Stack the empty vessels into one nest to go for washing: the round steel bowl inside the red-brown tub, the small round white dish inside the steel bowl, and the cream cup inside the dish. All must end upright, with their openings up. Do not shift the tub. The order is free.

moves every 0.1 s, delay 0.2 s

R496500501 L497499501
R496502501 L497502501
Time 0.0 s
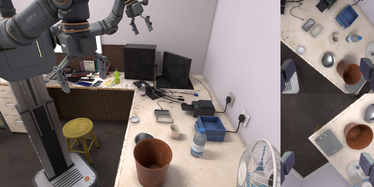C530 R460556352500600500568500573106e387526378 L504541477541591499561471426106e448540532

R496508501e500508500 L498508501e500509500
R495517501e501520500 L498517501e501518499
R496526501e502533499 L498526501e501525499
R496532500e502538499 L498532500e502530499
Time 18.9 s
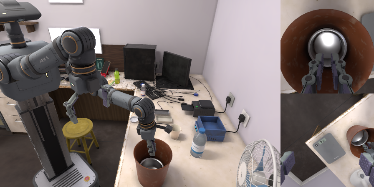C530 R460582352499600500568500573106e387552378 L514649373519598495475500403013e444598433

L498484507495498483500
L496484511495497480500
L495485517495497477500
L494487524495496476500
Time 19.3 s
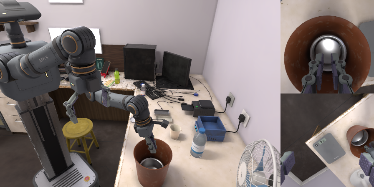C530 R460582352499600500568500573106e387551378 L514644374532594492475500403013e439609435

L491490537496494481500
L488493549498491488500
L485495559499489494500
L484498563500488498500
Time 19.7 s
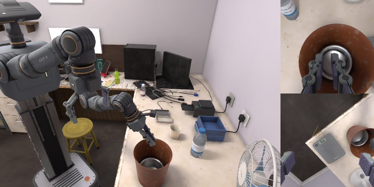C530 R460582352499600500568500573106e387551378 L512640382556582488480500402013e426625441

L484500564501487499500
L484503564501486500500
L484506564501485500500
L484511564501484501500
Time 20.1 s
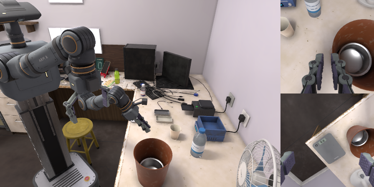C530 R460582352499600500568500573106e387551378 L507639402562578495493499400013e420635453

L483517562501484505500
L483522560500484509500
L484526557499484513500
L485528553498485515500
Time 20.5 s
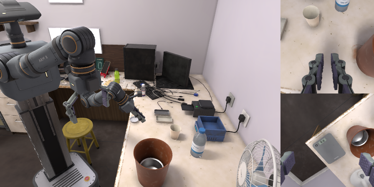C530 R460582352499600500568500573106e387551378 L501643424561579506510499401013e418641470

L486527549497486516500
L487526546497487515500
L487525546497487512500
L486527549498487508500
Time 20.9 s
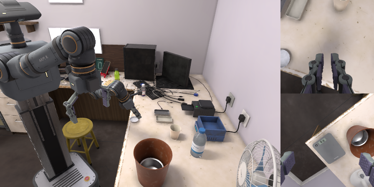C530 R460582352500600500568500573106e387551378 L496652442546588513528499404013e425638493

L486529552499488503500
L485531554500488500500
L485532553501489499500
L486532550501490499500
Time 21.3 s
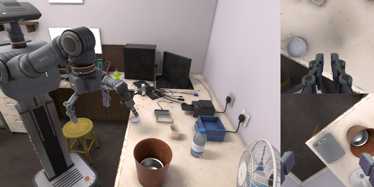C530 R460582352499600500568500573106e387551378 L492662459535592516542500409013e431624519

L488529541501493499500
L491524531500495500500
L494515518500497500500
hold
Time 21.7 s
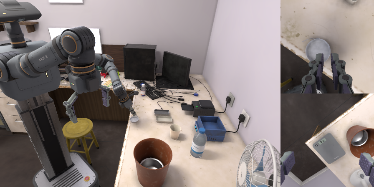C530 R460582353500600500568500573106e387551378 L487674476535591521552500415013e436599536

hold
hold
hold
hold
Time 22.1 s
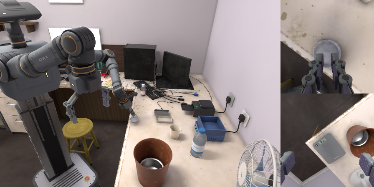C530 R460582352500600500568500573106e387551378 L486678480534591522554500416013e438593537

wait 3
L501503502498500504500
L503508504495500508500
L505512505493500512500
L505513505492500513500
L504515503492500511500
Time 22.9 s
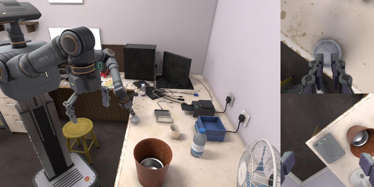C530 R460582352500600500568500573106e387551378 L486680481531593520554500416013e440591537

L503516503494500508500
L500515502
L499512502
L498508501
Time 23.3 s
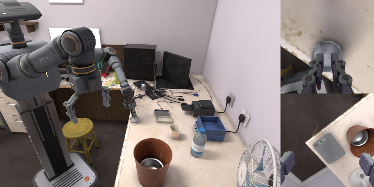C530 R460582352499600500568500573106e387551378 L488684482519597512554500416013e440590536

L498505500500500500524
L499502500
hold
hold
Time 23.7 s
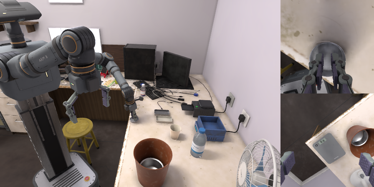C530 R460582352500600500568500573106e387551378 L489689482516598510554500416013e435600536

hold
hold
L498497500
L498493500
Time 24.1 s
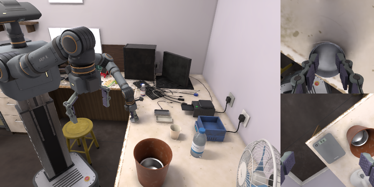C530 R460582352499600500568500573106e387551378 L489690482516598510554500416036e435600536

L499487499
L502476493500501499500
L506466484500503499500
L511460473500506500500
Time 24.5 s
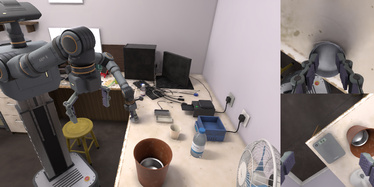C530 R460582352499600500568500573106e387551378 L489688482516598511554500416036e436597536

L514459465500508500500
L517461459500509501500
L518462455500510500500
L519464452500511500500
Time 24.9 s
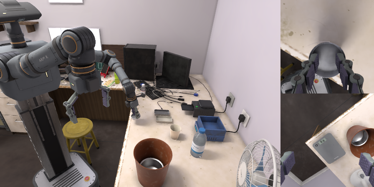C530 R460582352499600500568500573106e387551378 L492676474517598510550500413036e440596534

L519465451500513500500
L519465451500514500500
L518465451500514500500
L518465451500514500500
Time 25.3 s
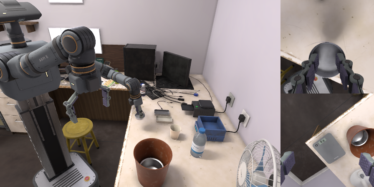C530 R460582353499600500568500573106e387551378 L500664459517598507538500408036e439618518

L517466450500514499500
L516468449500515499500
R496500501 L515471447500515499500
Re500504500 L512475445500515500500
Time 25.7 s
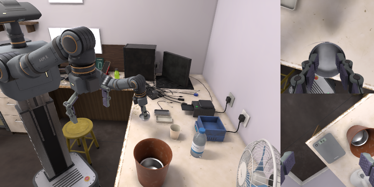C530 R460582352500600500568500573106e387551378 L507652442517598504522500402036e443626493

L510479442500514500500
L506483440500514499500
L503487439500513499500
L500492438500513499500
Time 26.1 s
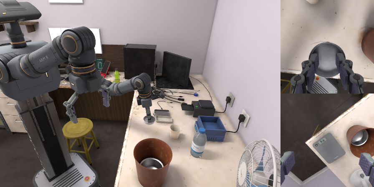C530 R460582352500600500568500573106e387552378 L513643424517599501505500400036e446623469

L498495438499512499500
L497498438499512499500
L496499438499511499500
L496499441499509499500
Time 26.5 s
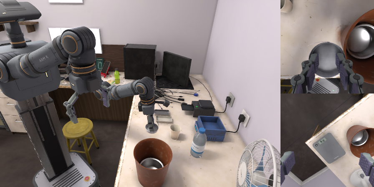C530 R460582352500600500568500573106e387551378 L514640402517599499489501401036e445615450

L496499446499508499500
L496499458
L497499471499504499500
L497499485
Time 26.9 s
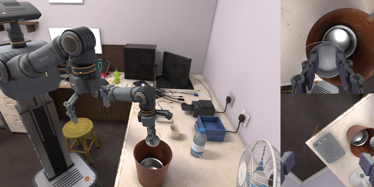C530 R460582352500600500568500573106e387551378 L514640384517599497479501402036e445602436

hold
hold
hold
hold
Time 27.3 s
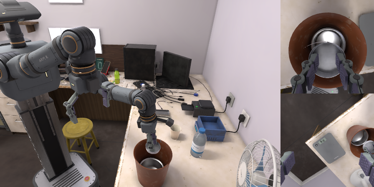C530 R460582352500600500568500573106e387551378 L514640374517598496474501403036e445594432

hold
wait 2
L498499501
hold
hold
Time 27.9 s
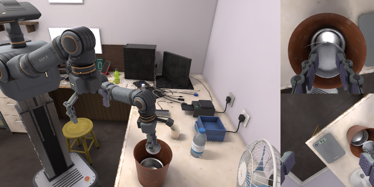C530 R460582352499600500568500573106e387551378 L514640374517598496474500403036e445594432

hold
L497499502
R495503501e501508498 L497502502e501498499
R495509501e501514498 L497508502e501504499
R495518501e502525498 L498516501e502509499
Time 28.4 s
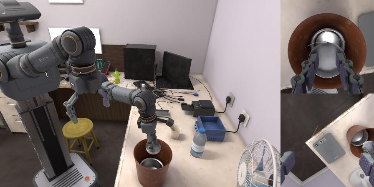C530 R460582352500600500568500573106e387551378 L514640374517598496474500403036e445594432

R496525501e502531498 L498524501e501516499
R496527502e501531499 L498525501e501518499
R496527502e500527499 L498525501e501520499
R496527502e500526500 L497525501500500500500e501521499
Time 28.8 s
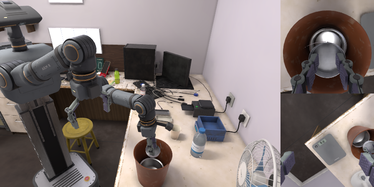C530 R460588352500600500568500573106e388558378 L514647374517598496474500403036e445598432

R495526502e499525499 L497525501e501521499
R495526501e499524499 L497525501e501522499
R495527501e499525499 L498525501e501523499
R496528501e499527499 L498526502e501524499
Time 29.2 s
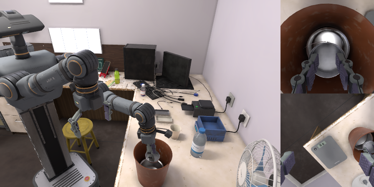C530 R460598352499600500568500573106e388569378 L514656374517598496474500403036e445607432

R496528501e500527499 L498527502e501524499
R496527501e500526499 L497527502e501524499
R496526501e499525499 L497525501e501522499
R496526501e499524499 L497524501e501521499
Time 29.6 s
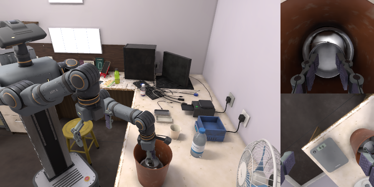C530 R460606352499600500568500573106e388578378 L514665374517598496474500403036e445617432

R496525501e499523499 L498523501e501520499
R496521501e498519500 L498520501e501520499
R496514501e497508501 L498513501e501515499
Re497500501 Le502507499
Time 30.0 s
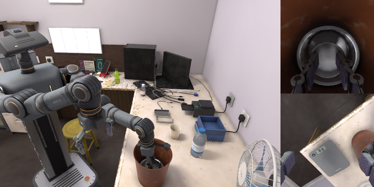C530 R460617352499600500568500573106e388588378 L514675374517598496474500403036e445626432

hold
hold
hold
hold
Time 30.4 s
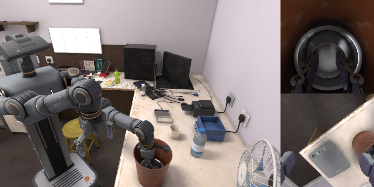C530 R460619352499600500568500573106e387590378 L514678374517598496474500403036e445631432

hold
hold
L497507501
L497516501
L497522501
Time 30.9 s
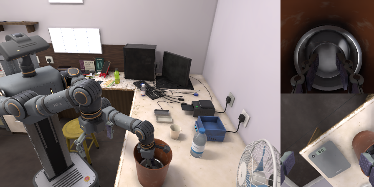C530 R460619352500600500568500573106e387590378 L514678374517598496474500403036e445631432

L498521500
L498517501
L497512501
L497508501
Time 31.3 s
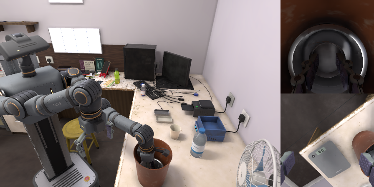C530 R460619352500600500568500573106e387589378 L514684373517599496474500403036e445632432

L498505501
hold
hold
hold
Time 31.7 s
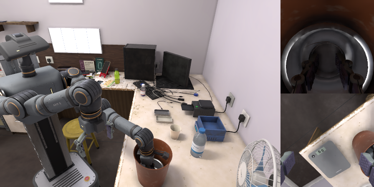C530 R460619352500600500568500573106e387589378 L514688373517598496474500403036e445632432

hold
L497499502500500500490
L497499502500500500490
L497499502500500500490
L498498501500500500488
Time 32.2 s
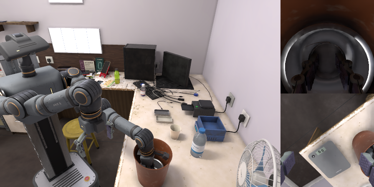C530 R460619352500600500568500573106e387589378 L514689373517598496474500403036e445632432

hold
hold
L498492501500500500494
L498481502
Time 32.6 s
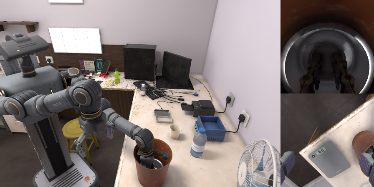C530 R460619352499600500568500573106e387589378 L514689373517599496474500403019e445632432

L498466502
L497451502
L497446501499500498500
L498449501499500494500
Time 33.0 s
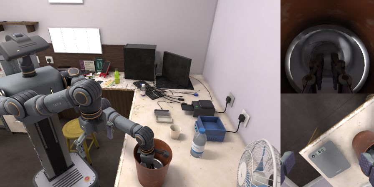C530 R460619352499600500568500573106e387589378 L514684373517599496474500403013e445631432

L498456501497500489500
L499459500496500483500
L501456501494499478500
L503452504493499474500
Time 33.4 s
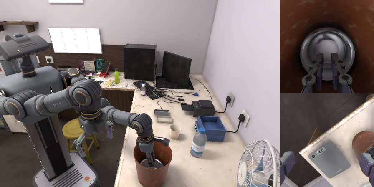C530 R460619352499600500568500573106e387589378 L514666373523597494474500403013e444632432

L508450513494497474500
L514453525495495478500
L521462538497493485500
L527476549499492492500
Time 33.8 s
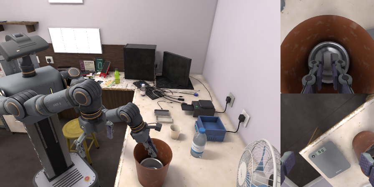C530 R460619352499600500568500573106e387589378 L515650375549586487475500403013e438643432

L530489554500491497500
L531499557501490500500
L530506556500489500500
L529510556500489500500
